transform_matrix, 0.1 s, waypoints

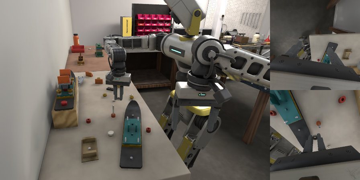R 387 -50 101, 0 -1 -100, 84 -54 0, 16. L 334 391 217, 0 1 -100, 90 -43 0, 88. Base. Camera 663 697 514, -40 -81 -42, -91 42 3
right matrix: 0.541 0.841 -0.005 0.387 0.841 -0.541 -0.008 -0.050 -0.009 0.000 -1.000 0.101; gripper: 0.016
left matrix: 0.431 0.902 -0.002 0.334 0.902 -0.431 0.005 0.391 0.004 -0.004 -1.000 0.217; gripper: 0.088
base: 0.000 0.000 0.000

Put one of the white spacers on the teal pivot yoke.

right matrix: 0.540 0.842 0.001 0.384 0.842 -0.540 0.004 -0.017 0.004 -0.001 -1.000 0.100; gripper: 0.000
left matrix: 0.432 0.902 -0.006 0.334 0.902 -0.432 -0.005 0.391 -0.007 -0.003 -1.000 0.217
base: 0.000 0.000 0.001
